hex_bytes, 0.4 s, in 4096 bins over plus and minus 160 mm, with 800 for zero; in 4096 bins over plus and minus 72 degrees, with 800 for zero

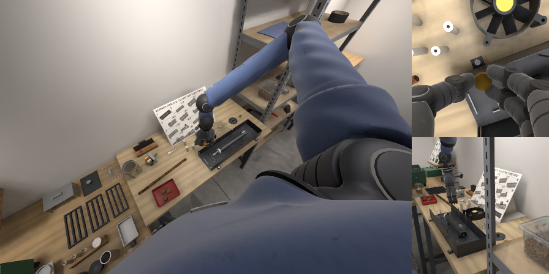R -7 784 491, -3 99 10, 98 1 22, 13, tips 0 -18 176, 15 18 178, -15 17 178. Base. Head -24 55. Camera 1729, 0 82 57, 100 0 0

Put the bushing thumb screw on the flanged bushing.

6DBC0A7EF7F4802858FF0800800800800800800800800800800800800800800
